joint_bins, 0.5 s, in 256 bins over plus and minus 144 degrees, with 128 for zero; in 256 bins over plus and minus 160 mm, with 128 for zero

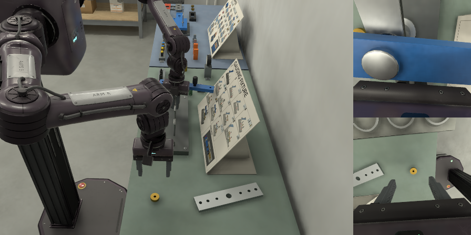R joints 85 73 -99 110 -78 -6 37, 409 -348 1042, 0 0 -100, -100 0 0, 72. L joints 82 32 -117 89 -54 -2 46, 468 135 925, -1 -10 -99, 98 -18 1, 9. Torso joints 901. Base. Camera 464 -946 1754, 1 77 -64, 100 1 3

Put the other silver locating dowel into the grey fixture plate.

128 128 128 128 128 128 128 168 127 127 128 127 129 128 127 0 128 128 128 128
